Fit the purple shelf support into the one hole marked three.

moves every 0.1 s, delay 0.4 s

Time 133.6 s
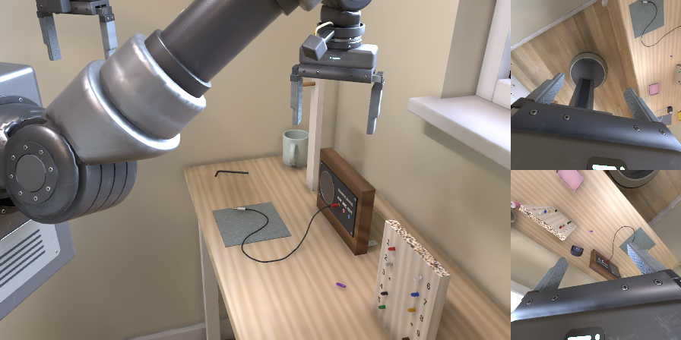C527 R532572422500600500406500535110e524492360 L425551449500600500594500465110e357470433

hold
R500503500 L500503500
R500510500e500509500 L500510500e500509500
R500518500e500518500 L500518500e500518500
R500522500e500523500 L500522500e500523500
R500521500e500522500 L500521500e500522500
R500517500e499519500 L499517500e499519499
R499509500e499511500 L499509500e499511498
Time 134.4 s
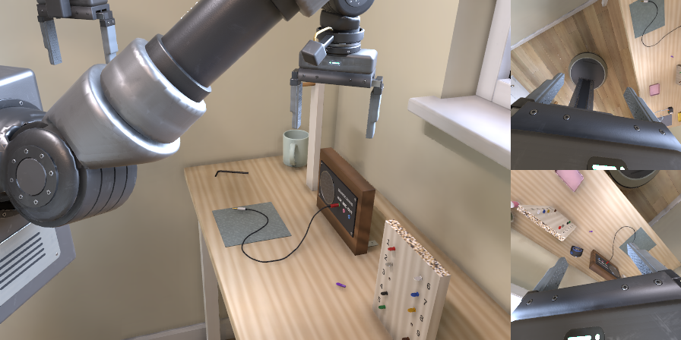C527 R532575422500600500406500535110e524494360 L425554449500600500594500465110e357471433

hold
hold
hold
hold
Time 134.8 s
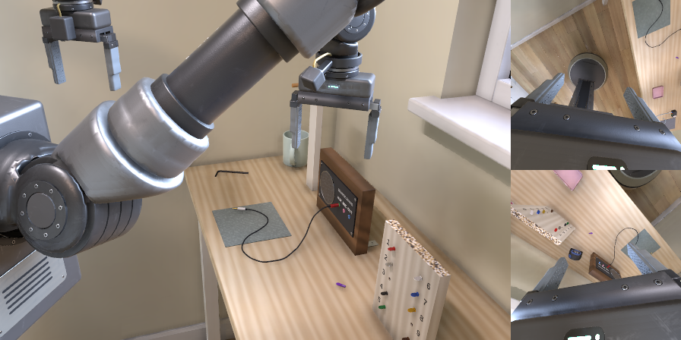C527 R532583422500600500406500535110e524503360 L425563449500600500594500465110e357480433

R502508502500495500460
R504517505500489500460
R507528508500482500460
R508537511500476500460
R509545512500469500460
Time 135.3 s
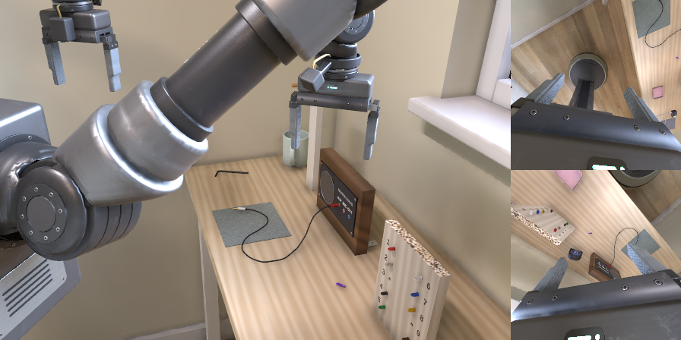C527 R532583422500600500406500535110e524503360 L425562449500600500594500465110e357481432

R509549513500464499460
R509549512500462499472
R508547510500461500500
R506544509500461500500
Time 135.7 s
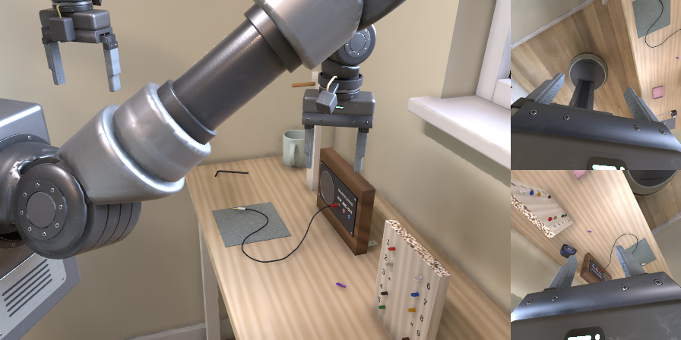C527 R534594425500600500401500511064e527508365 L425562449500600500594500465110e357481432

R505542507500462499500
R505540506501461499500
R504537505501461500500
R503534503500462500500
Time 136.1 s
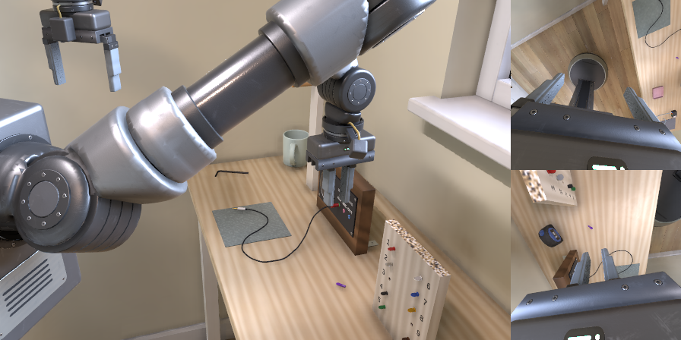C527 R538614430500600499409500458022e531516375 L425563449500600500594500465110e357481432

R503533502500465499500
R502534502500477499500
R501536501
R501531500
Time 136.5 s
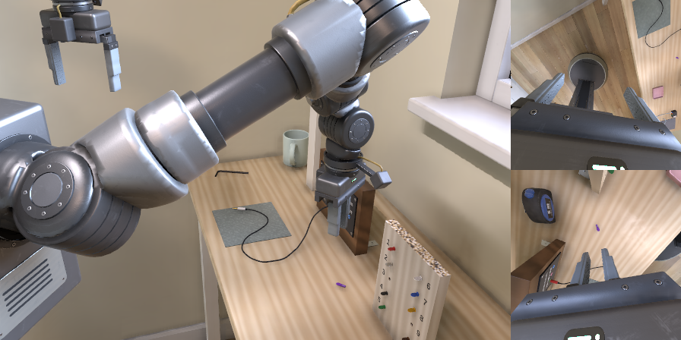C527 R540631433501600499446500416022e533523383 L425563449500600500594500465110e357481432

R501523500
R500513500
R499507500
hold
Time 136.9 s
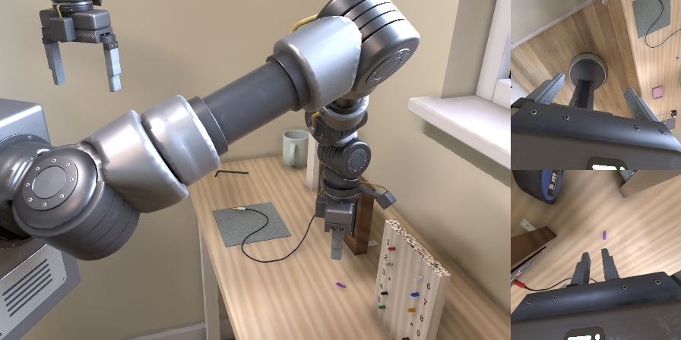C527 R541646434502600499477499403022e533531390 L425563449500600500594500465110e357481432

hold
hold
R500500500
hold
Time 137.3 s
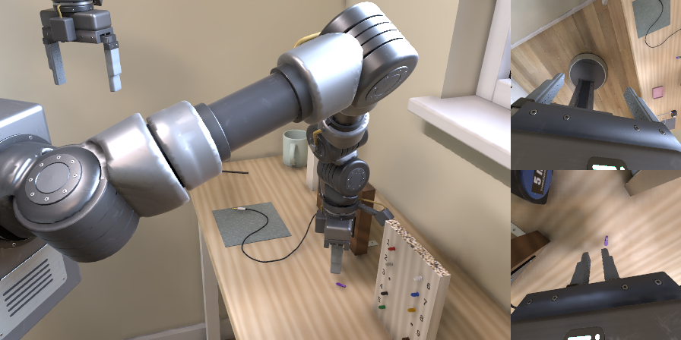C527 R541653433502600499477500403022e534536392 L425563449500600500594500465110e357481432

hold
R500500499
R500500497
R499500495
R500500495
R500501495
R500501495
R500502495
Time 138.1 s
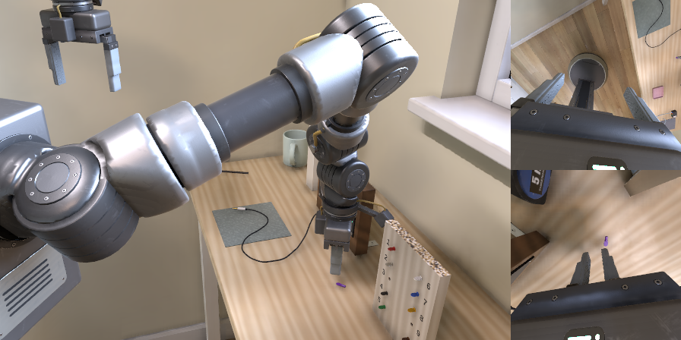C527 R541653433502600499476500403022e535536392 L425563449500600500594500465110e357481432

R500502495
R500503495
R500503496
R500503496500499500500
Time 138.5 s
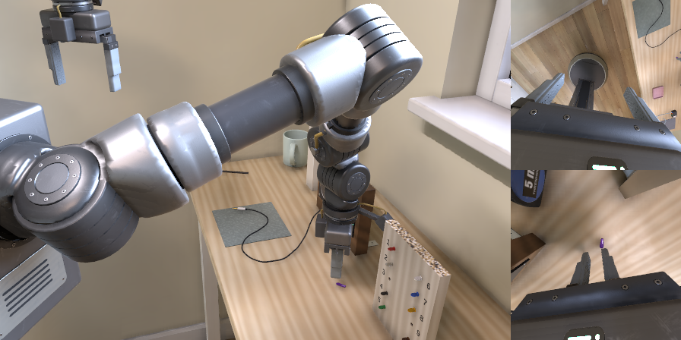C527 R541654431502600499476500403022e535536390 L425563449500600500594500465110e357481432

R500504497
R500504497
R500505498
R499505499
